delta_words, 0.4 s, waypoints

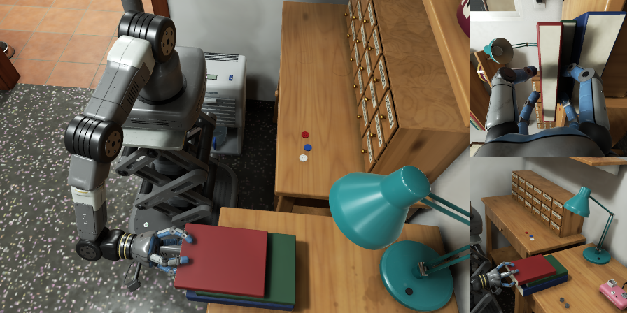R -112 803 262, 99 -3 -12, 10 71 70, 51, tips 0 -32 123, 32 0 123, 0 32 123, -32 0 123. Camera 883, 0 83 55, 100 0 0

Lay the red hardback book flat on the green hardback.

R left 17 away 2 close 1t500499500i500500500m500500500r500500500
